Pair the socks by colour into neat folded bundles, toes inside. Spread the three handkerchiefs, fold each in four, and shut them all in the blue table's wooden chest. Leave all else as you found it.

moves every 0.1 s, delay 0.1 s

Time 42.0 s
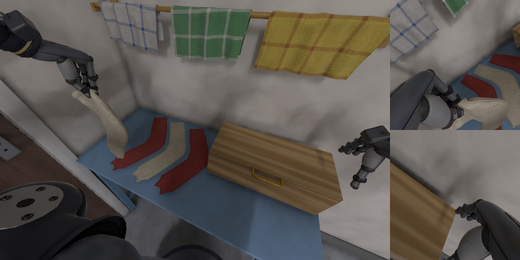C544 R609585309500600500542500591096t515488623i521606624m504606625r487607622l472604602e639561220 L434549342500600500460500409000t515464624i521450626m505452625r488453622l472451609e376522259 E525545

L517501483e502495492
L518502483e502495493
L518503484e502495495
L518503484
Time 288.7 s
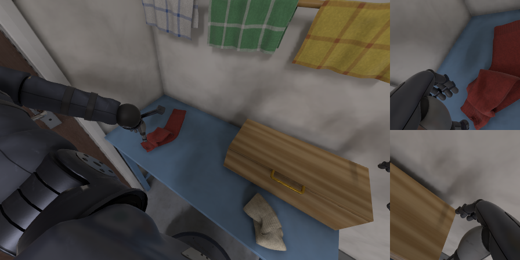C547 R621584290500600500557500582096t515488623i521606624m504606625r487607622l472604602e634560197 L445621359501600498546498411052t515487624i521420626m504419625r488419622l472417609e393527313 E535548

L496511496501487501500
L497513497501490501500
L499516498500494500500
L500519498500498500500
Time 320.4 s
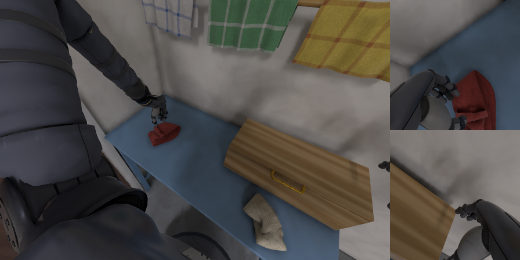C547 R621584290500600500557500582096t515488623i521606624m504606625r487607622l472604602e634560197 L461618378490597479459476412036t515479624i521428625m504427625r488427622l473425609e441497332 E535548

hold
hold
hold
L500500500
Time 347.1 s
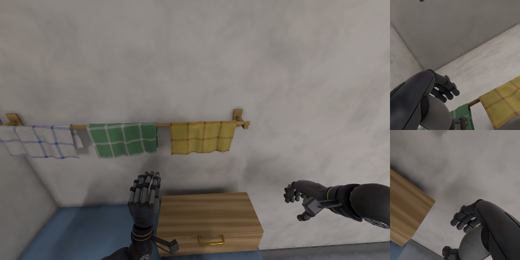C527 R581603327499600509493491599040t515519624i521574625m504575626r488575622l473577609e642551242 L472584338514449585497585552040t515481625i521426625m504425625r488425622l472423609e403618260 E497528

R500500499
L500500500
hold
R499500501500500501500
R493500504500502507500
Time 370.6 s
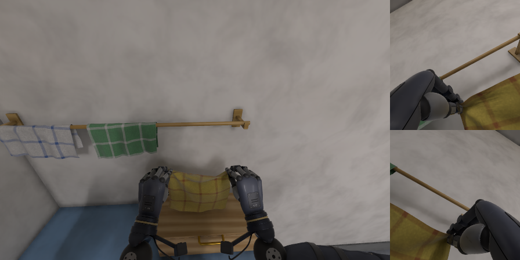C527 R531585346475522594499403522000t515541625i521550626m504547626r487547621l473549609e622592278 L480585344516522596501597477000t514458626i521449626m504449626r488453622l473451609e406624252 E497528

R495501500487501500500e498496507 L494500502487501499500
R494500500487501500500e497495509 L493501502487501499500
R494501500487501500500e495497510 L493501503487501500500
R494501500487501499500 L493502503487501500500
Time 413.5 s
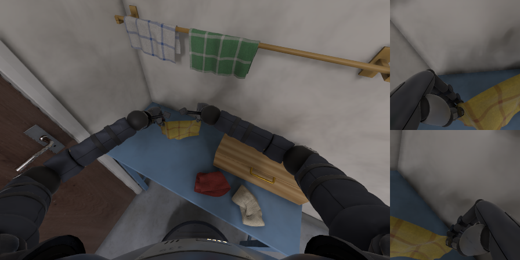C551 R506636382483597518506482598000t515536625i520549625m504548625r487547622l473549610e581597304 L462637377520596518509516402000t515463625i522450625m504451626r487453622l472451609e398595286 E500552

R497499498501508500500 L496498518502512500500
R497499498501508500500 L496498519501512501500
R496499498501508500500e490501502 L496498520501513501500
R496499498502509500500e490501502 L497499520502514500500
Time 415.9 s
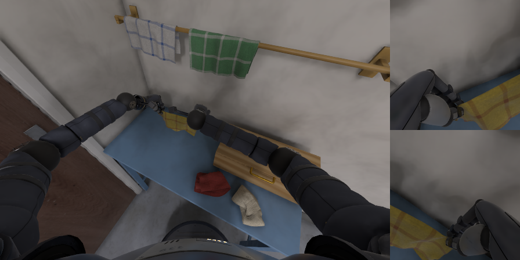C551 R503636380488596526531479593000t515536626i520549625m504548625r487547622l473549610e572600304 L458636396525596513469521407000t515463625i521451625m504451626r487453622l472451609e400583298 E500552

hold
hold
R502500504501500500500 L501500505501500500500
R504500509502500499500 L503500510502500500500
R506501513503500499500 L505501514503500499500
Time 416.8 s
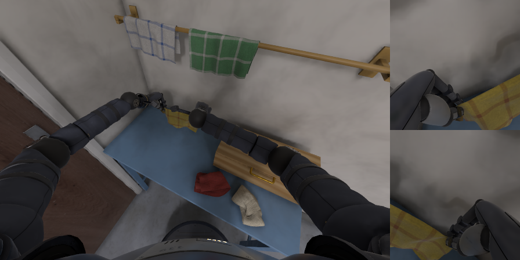C551 R506637387491594532531473591000t515536626i520549625m504548625r487547622l473549610e571600304 L460637402527595519469527409000t515463625i521451625m504451626r487453622l472451609e405585300 E500552

R498510494504500499500 L498511494504500499500
R497514491503500499500 L497513491503500499500
R497514490503500499500 L497514490503500498500
R497514490503500499500 L497514490503500498500
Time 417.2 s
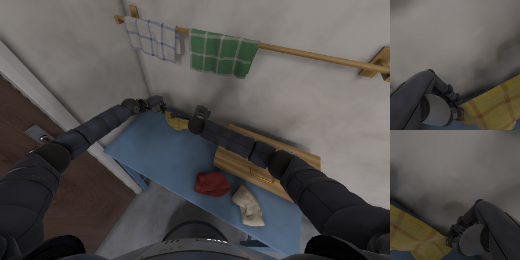C551 R505642384492593536530467590000t515536626i520549625m504548625r487547622l473549610e571603301 L459642400528593524469532410000t515463625i521451625m504451626r487453622l472451609e403589296 E500552

R497512490503500499500 L496512490503500499500
R497511490503500499500e500504496 L496511490503500499500
R496510490 L497511489502500499500
R497510490502500499500 L497511489502500500500
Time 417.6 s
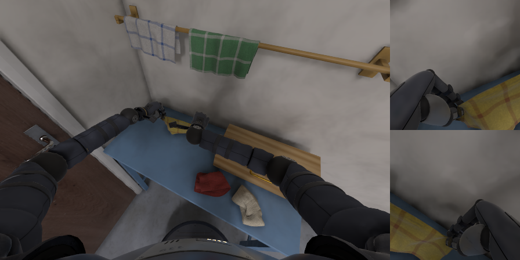C551 R504647380494591541530463588000t515536626i520549625m504548625r487547622l473549610e570606299 L458648396530591528470537412000t515463625i521451625m504451626r487453622l472451609e401592292 E500552

R496511489502500499500 L496509489502500499500
R496510488502500499500 L496509488502500499500
R496509488502500499500 L496510488502500499500
R496510488502500500500 L496510489502500499500
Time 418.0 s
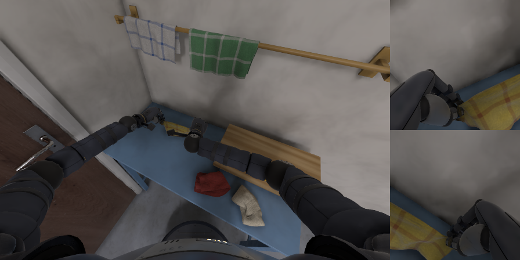C551 R502652375495590543529460587000t515536626i520549625m504548625r487547622l473549610e569609296 L456652391531590531471540413000t515463625i521451625m504451626r487453622l472451609e399595287 E500552

R496510489502500500500 L496509489502500499500
R497510489502500499500 L496509488502500500500
R497510488502500499500 L496509488502500500500
R496509488503500499500 L496510488503500499500
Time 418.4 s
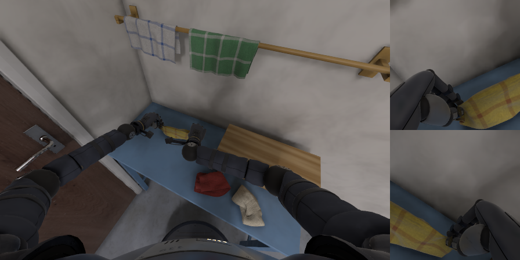C551 R501656370495589546529457586000t515536626i520549625m504548625r487547622l473549610e568611292 L455656386531589534471543414000t515463625i521451625m504451626r487453622l472451609e397599281 E500552

R496510489503500499500 L496510489503500499500
R496510489502500499500 L497510489502500499500
R496510489502500499500e497503496 L496510489502500499500
R496510488503500499500 L496510488503500499500
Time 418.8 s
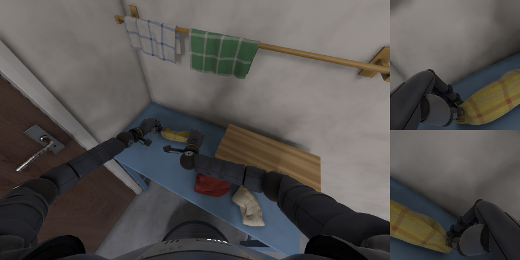C551 R499660365497587550528453584000t515536626i520549625m504548625r487547622l473549610e567614290 L453660381533587537472547416000t515463625i521451625m504451626r487453622l472451609e396601277 E500552

R497509489503500499500 L496510488503500499500
R496509488502500499500 L496509488502500499500
R496509488502500500500 L496508488502500499500
R496508488502500500500 L496507488
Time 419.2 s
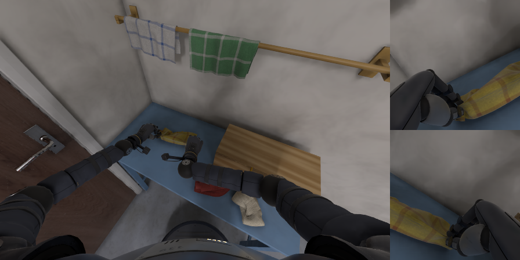C551 R497665360498585553527449582000t515536626i520549625m504548625r487547622l473549610e565616287 L451665376534585541472550418000t515463625i521451625m504451626r487453622l472451609e395602272 E500552

R496507488 L496507488501500500500
R496506487501500499500 L496507487501500500500
R496505486 L495506487501500500500
R495505486 L495504487501500499500
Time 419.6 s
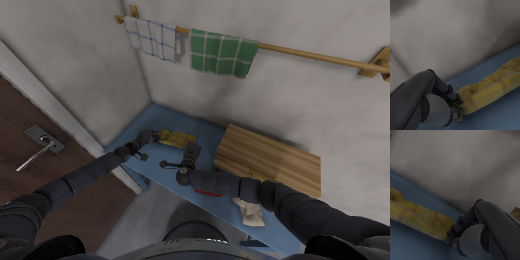C551 R495667355499584555527447581000t515536626i520549625m504548625r487547622l473549610e563618284 L449668370534584542473552419000t515463625i521451625m504451626r487453622l472451609e393604267 E500552

R495505487501500500500 L496504487
R497503489e498501498 L497504489
R498502492 L497502492501501500500
R499501497 L499500496
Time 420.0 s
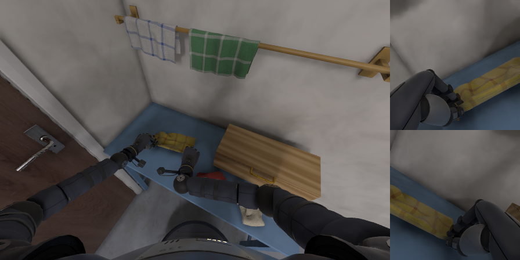C551 R494669349499583556527447580000t515536626i520549625m504548625r487547622l473549610e562619282 L448670365535583543473553420000t515463625i521451625m504451626r487453622l472451609e392603264 E500552

L500500499500500500500
hold
hold
R499499497 L499499498
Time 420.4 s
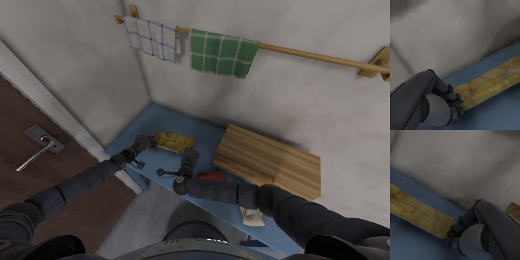C551 R493670349499583556527447580000t515536626i520549625m504548625r487547622l473549610e562619282 L447670364535583543473553420000t515463625i521451625m504451626r487453622l472451609e391603264 E500552

R498498495499500500500 L497498495499500500500
R496497492 L495497492
R494497490499500501500 L494497490499500501500
R494498488 L494498489499500501500
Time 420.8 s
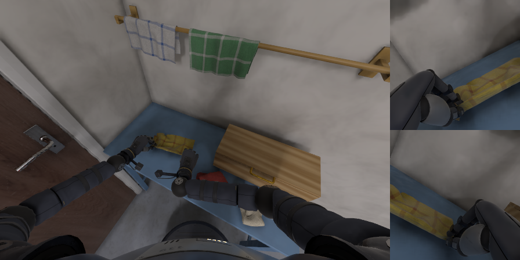C551 R491669346498584555527448581000t515536626i520549625m504548625r487547622l473549610e562620281 L445669361534584542472552419000t515463625i521451625m504451626r487453622l472451609e389603260 E500552

R494499489499500500500 L495499488499500500500
R494500489 L495500488499500500500
R494501489499500500500 L494500489499500500500
R494501488 L494502489
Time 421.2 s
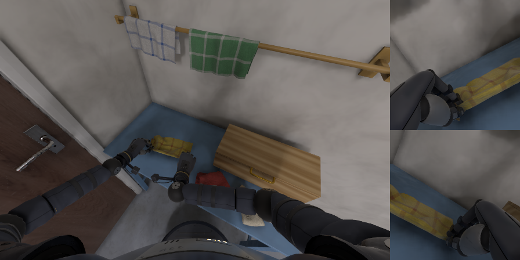C551 R489669341498584553527449582000t515536626i520549625m504548625r487547622l473549610e560621279 L443669356534585541472551418000t515463625i521451625m504451626r487453622l472451609e387602256 E500552

R494502489499500501500 L494502489
R495502491 L495502491499500500500
R497502494 L497501494
R498501497 L498501497
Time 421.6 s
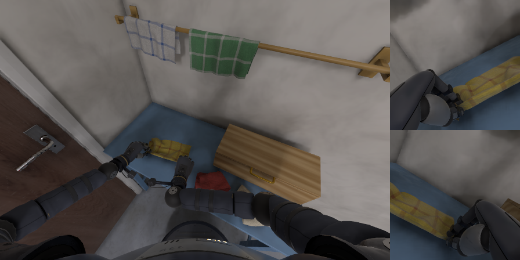C551 R487669337497585553528450582000t515536626i520549625m504548625r487547622l473549610e559622277 L441669352534585540473550418000t515463625i521451625m504451626r487453622l472451609e385600253 E500552

hold
hold
R501500500
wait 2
R500500499t501518494i500492497m500498499r500502500l499502500 L500500499t502482493i499509496m500505497r500498500l500498500
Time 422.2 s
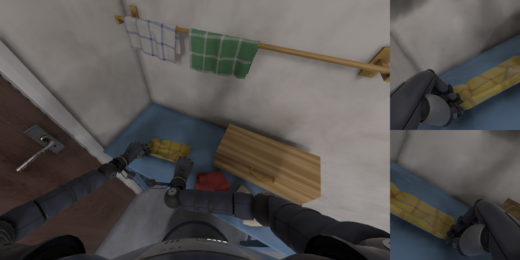C551 R486669336497585553528450582000t515536626i520549625m504548625r487547622l473549610e558622276 L441669352534585540472550418000t515463625i521451625m504451626r487453622l472451609e385600253 E500552

R499500497t501507497i501502500m499507500r500507500l499507500 L499501497t501493497i499499500m500496499r500492500l499492501
R498501495t500495498i500513500m500515501r499520502l498515501 L498501495500500501500t501505499i499487501m500488500r499485500l500483501
R498501494500501499500t500490499m500512500r500514500l500515500 L498500493t500511500i500484501m500485500r500481501l500483500
R498500493t500488500i500516499m500512500e497500501 L498500493t500513500i500483500m500487499r500488500l501489499
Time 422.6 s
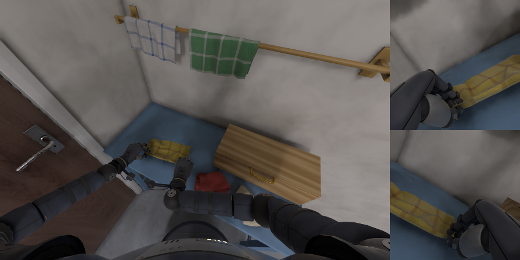C551 R486670334498585553528450582010t515534624i521558626m504560625r487562623l471562610e558623275 L440670350533585540472549418010t515466624i521440626m504441626r487439622l472436610e385600251 E500552

R497499493499500500500t500493500i500509499m500507500r501505499l501506499 L498500493t500507500i500493499m500493499l501495499
R497499494t500498500i500504500l501504500 L498500494m500497500
R498500493 L498500493
R498500493 L498499493
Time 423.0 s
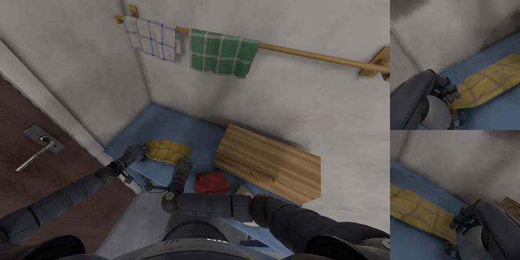C551 R485669331498585552528451582024t515527624i521566625m504566625r488567622l473568610e557623275 L439670347533585540472549418024t515473624i521433625m504434625r487433622l473432609e384599249 E500552

R498499493 L497499493
R498499493499500500500 L497500493
R498500493 L497499494499500500500
R499500494 L498499495
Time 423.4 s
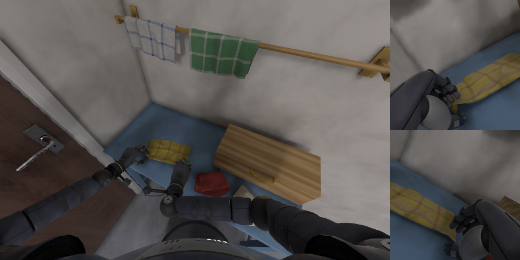C551 R484669328498586551528451583024t515527624i521566625m504566625r488567622l473569610e557623274 L437669344533586540472549417024t515473624i521433625m504433625r487433622l473432609e382598247 E500552

R500499496500500501500 L499499496
R500499498
hold
hold
R501494498498500500500t500496500i500505500m500505500r500505500l500505500 L498495499498500501500t500505500i500495500m500495500r500495500l500495500
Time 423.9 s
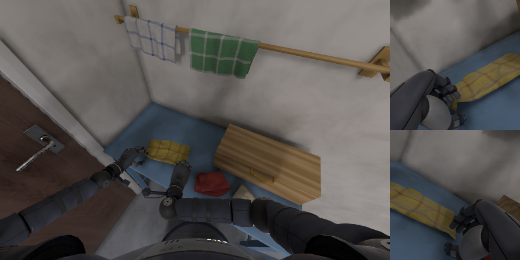C551 R484669327497586551528451583024t515527624i521566625m504566625r488567622l473569610e557624273 L437669343533586539472549417024t515473624i521433625m504433625r487433622l473432609e382597246 E500552

R502487497495500501500t500494500i500506500m500506500r500506500l500506500 L497489499496500502500t500506500i500494500m500494500r500494500l500494500
R502482497493500501500 L497483499494500504500
R503480499491500501500 L496480501493499504500
R504480504491499501500t500499500e507495510 L497480505492499504500l500499500
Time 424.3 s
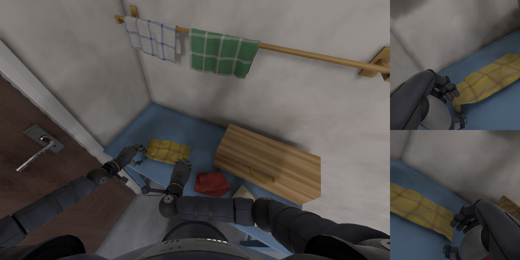C551 R484663326496590544529459587035t515522624i521572625m504572625r488573622l473574610e560623274 L436664342530590533470542414035t515478624i521428625m504428625r487428622l473426609e382598241 E500552

R504481509491499501500 L499481509491500505500
R505484515490499501500 L502483515491500505500e507509510
R507485520490498501500 L504484519492499505500e509510517
R509486524490498501500 L507485522492499505500e510508526
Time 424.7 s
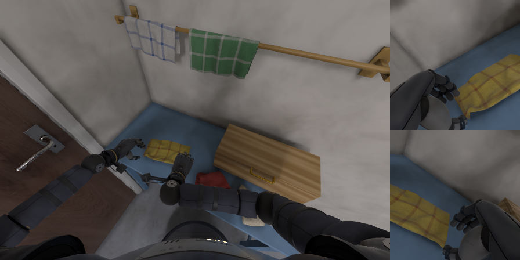C551 R486655330494595530528473592036t515521624i521572625m504572625r488573622l473575610e563620280 L435656347523595521469528409036t515479624i521427625m504428625r487427622l473425609e385601245 E500552

R510487527491498501500 L508487524492500505500e511507531
R509491525493498501500 L508491522493500504500
R506495520495499501500 L507494518495499503500
R503498511 L504496510
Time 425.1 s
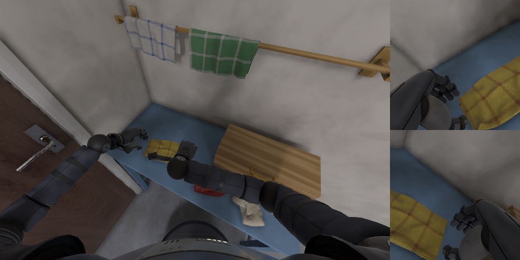C552 R490651340492598517525485596036t515521624i521572625m504572625r488573622l473575610e565617285 L438651356516598510468515406036t515479624i521427625m504428625r487427622l473425609e389604257 E500552

hold
R500499499500500500500 L500499499500501500500
L500500499
R500500500 L500500500500500500500
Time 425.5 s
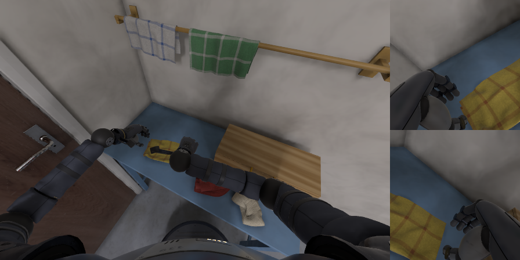C551 R490650342492598516525487596036t515521624i521572625m504572625r488573622l473575610e565617286 L439650358516598509468514406036t515479624i521427625m504428625r487427622l473425609e390604259 E500552

hold
hold
R500500506499497499500t500501500r500495499l500496500 L503501505499501501500t500495500i500504500m500505500r500504500l500504500
R500501514498495499500t500506500i500498500m500499500 L506503510498503503500
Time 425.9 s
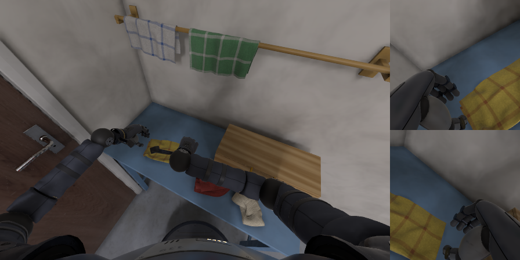C551 R490651342492598516525487596036t515521624i521572625m504572625r488573622l473575610e565616287 L439651358515598509468513406036t515479624i521428625m504428625r487428622l473425609e390604260 E500552

R501504521496494499500t500503500i500497500m500497500l500499500 L509506516498504504500i500504500
R501507524495492498500t500503500i500499500m500499500r500499500l500499500e502489515 L510508519498505504500t500496500m500501500
R500507524496492498500t500507498i500496499m500497499 L510508518497505504500t500500501
R500509522497493498500t500501500i500499500m500499500 L509509516498504504500t500496500i500502500m500501500
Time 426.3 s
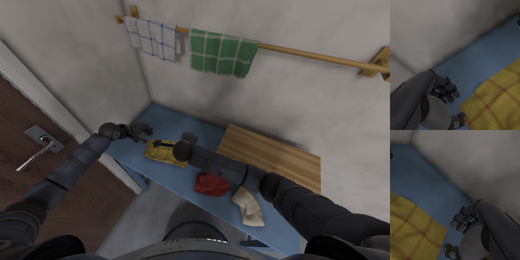C551 R490653352494599509514492599030t515525624i521570625m504571625r488568621l472571610e565612292 L442653365510599504461508408026t515473624i521432625m504432625r487431622l472429609e396605270 E500552

R500510518497493498500t500505499i500497500m500498500 L507511513498503503500t500501500i500500501m500499500
R500511514497494499500t500497501i500500501 L506511510499503502500m500499500
R500513511498496499500t500502500i500499500 L505512508499502502500i500499500
R501513508499498499500t500497501 L503513505499501502500
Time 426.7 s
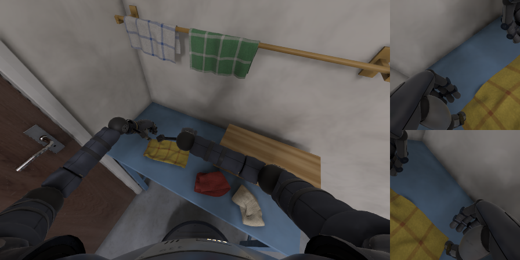C551 R490658359495600503504497600025t515528624i521568625m504568625r488568621l472571610e564610295 L445658370506600501456503410026t515473624i521432626m504432625r487431622l472429609e401606276 E500552

R501514504500499500500 L502515502500501501500m500501500
R500516501i500501500 L500516501
R500519500 L500517500
R500519500 L500517499
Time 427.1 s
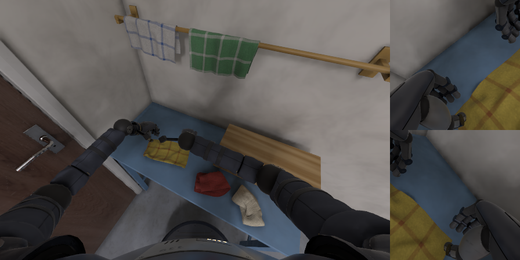C551 R491665361496600503503497600026t515526624i521568625m504568625r488568621l472571610e562611294 L446665372505600500455502411026t515474624i521432625m504432625r487431622l472429609e404608277 E500552

R500516500 L500514499
R500511500e498499500 L500510500
R500505499 L501505500
R500501500
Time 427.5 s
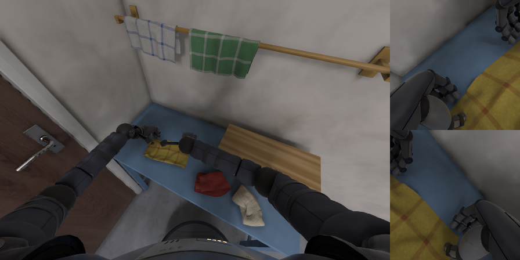C551 R490671361496600503503497600027t515526624i521568625m504568625r488568621l472571610e561611293 L446671371505600500455502411026t515474624i521432625m504432625r487431622l473429609e406609277 E500552

hold
hold
R501502501 L500502501
R501504503499500500500 L500503502
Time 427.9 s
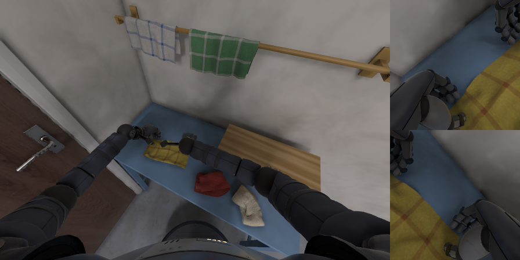C551 R490671361496600503503497600027t515526624i521568625m504568625r488568621l472571610e561611293 L446671371505600500455503411026t515474624i521432625m504432625r487431622l473429609e406609277 E500552

L501502502
hold
hold
hold
R500501500
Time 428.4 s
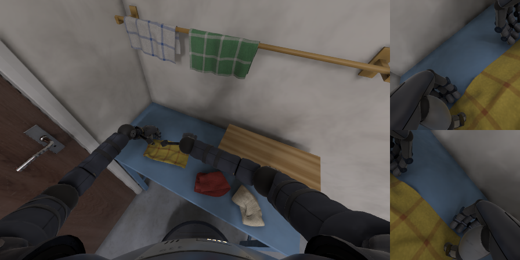C551 R491672362496600502503498600027t515526624i521568625m504568625r488568621l472571610e561611294 L446672372505600500455502411026t515474624i521432625m504432625r487431622l473429609e407609278 E500552

L500501500
R500502500 L500502500
R500502500
R500503500 L500502499
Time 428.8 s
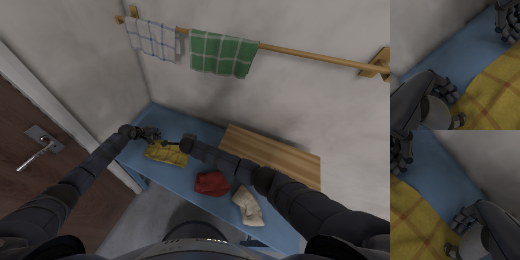C551 R491673362496600502503498600027t515526624i521568625m504568625r488568621l472571610e560611294 L446673372505600500455503411026t515474624i521432625m504432625r487431622l473429609e407609278 E500552

hold
L500502500t500501500
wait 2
Rt500504500i500496500m500496500r500496500l500495500 Lt500496500i500505500m500505500r500505500l500505500
hold
Rt500505500i500496500m500496500r500496500l500495499 Li500505500m500505500r500505500l500505500
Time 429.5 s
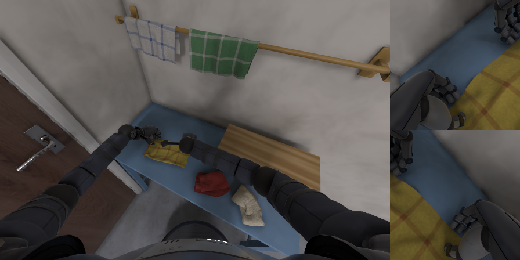C551 R490673362495600502503498600024t515527624i521566625m504566625r488566621l472568610e560611294 L446673372505600500455502411023t515472624i521434626m504435625r487434622l472432609e407609278 E500552

Rt500504500i500496500m500496500r500496500l500494499 Lt500496500i500505500m500505500r500505500l500505500
R501503500t500504500i500496500m500496500r500496500l500494500 L500503501i500505500m500505500r500505500l500505500
Rt500504500i500496500m500496500r500496500 Lt500497500i500506500m500505500r500505500l500505500
Rt500505500i500495500m500496500r500496500l500495500 Lt500496500i500506500m500505500r500505500l500505500
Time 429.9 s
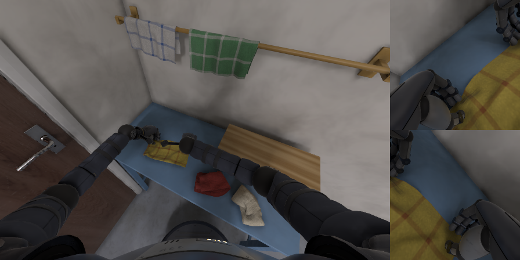C551 R490673362495600502503498600015t515531624i521561625m504561625r488561621l472561609e560611294 L446673372505600500455503411013t515469624i521441626m504441625r487440622l472438609e407609278 E500552

R501504501t500505500i500495500m500496500r500496500l500494500 Lt500496500i500506500m500505500r500505500l500505500
Rt500505500i500495500m500496500r500495500l500494500 L500504500t500495500i500506500m500506500r500506500l500505500
R501505501t500505500i500495500m500496500r500495500l500495500 Lt500495500i500506499m500506500r500506500l500505500
Rt500505500i500495500m500496500r500495500l501494500 Lt500495500i500507499m500506500r500506500l500505500
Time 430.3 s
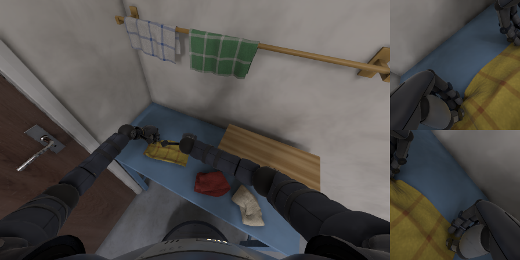C551 R490673362495600502503498600004t515536625i521555625m504556625r488556621l472554609e560611294 L446673373505600501455503411002t515465624i521448626m504447626r487447622l472444609e407609278 E500552

Rt500506500i500495500m500495500r500495500 Lt500495500m500505500r500505500l500505500
R501504501t500506500i500494499m500495500r500495500 Lt500494500l501504500
Rm500495500r500495500 L500505500t500493499
Rt500502499m500494500 Lt500493499i500501500m500502499
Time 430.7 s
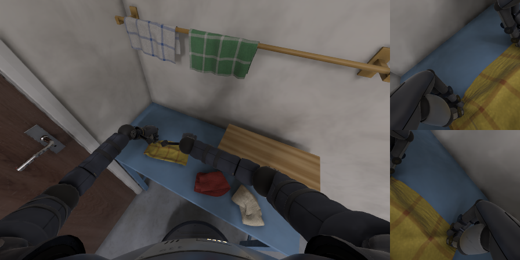C551 R490673362495600502503498600000t515539626i521550626m504552626r488550622l473549609e560611294 L446672373505600501455503411000t515463626i521453624m504452626r487453622l472450609e407609278 E500552

Rt501507498m500499499 L500505500t501490497i499503499m500504498l500501500
Rt501513496i499494498m500498498 Lt501485494i499506497m501505497
R501504500t502518494i499491497m500498498 L500504500t502482493i499508497m501506497
Rt502518493i499490496m500497498
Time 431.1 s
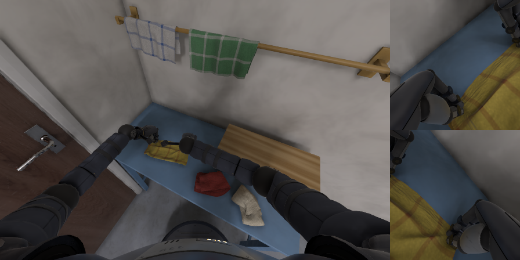C551 R490673362495600502503498600000t514542625i521550625m504550625r488547622l473549609e560611294 L446673373505600501455503411000t515461625i521453624m504451626r487453622l472451609e407609278 E500552

Ri499490496
hold
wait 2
R500500500 L500500500
R500496499 L500496499
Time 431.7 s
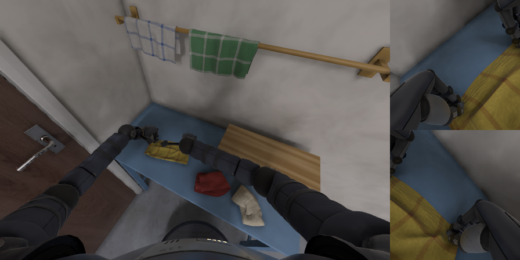C551 R490673362495600502503498600000t514545624i522551626m504549624r488547622l473549609e560611294 L446672372505600501455503411000t515461625i522453625m504451626r487453622l472451609e407609278 E500552

R499493498501501500500 L499493499500499499500
R499491497t502513495 L499491498
R500491497500501500500 L499491497500499500500
R500491498500501500500 L500492497500499500500
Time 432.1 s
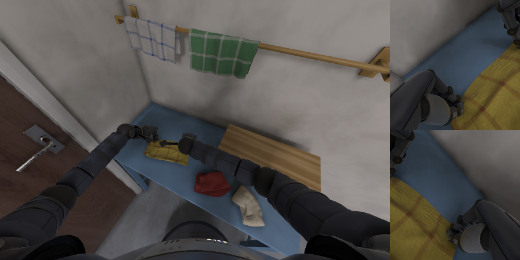C551 R490670360496600503504497600000t514545624i522550626m504549624r488547622l473549609e561612293 L446670371506600501456503410000t515461625i522453625m504451626r487453622l472451609e406609276 E500552

R500492499501501500500t502506498i499496498m501499500r500504500l500504500 L500492498500499499500
R500493498501502500500 L499492498500499499500
R499494498t502507498r500503500 L499493498500499500500
R499495498 L500495499500499500500
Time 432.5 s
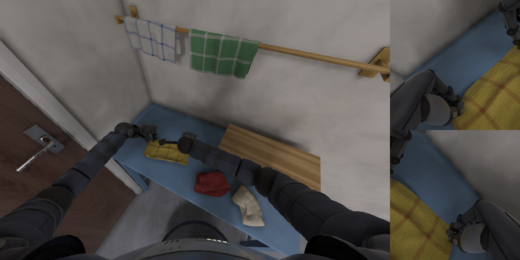C551 R490666360496600504506496600000t515545624i522552626m504550625r488551621l473553609e561612293 L446666370506600501458503409000t515461625i522453625m504451626r487453622l472451609e403608275 E500552

Rt501502499i499496499m499500500
Rt500501499i499497499
Ri499497499
R500500500
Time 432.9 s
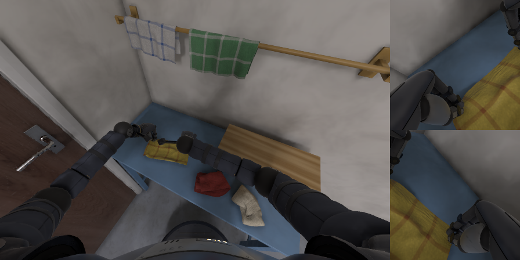C551 R490665359496600504506496600000t514543624i522552626m503550625r488551622l473553609e561612293 L446665370506600501458503409000t515461625i522453625m504451626r487453622l472451609e403608275 E500552

Rt501503499
Rm501500500
hold
hold
Rm500499500
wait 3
Rt500502499i500498499
hold
hold
Rt500503499
R500500500t500502499m500501500
R499500502499500500500t500496500i500504501m500506501r500505500l499505500
R498500505498500499500t500487500i500512501m500511501r500511500l499510500 L500500500499501499500
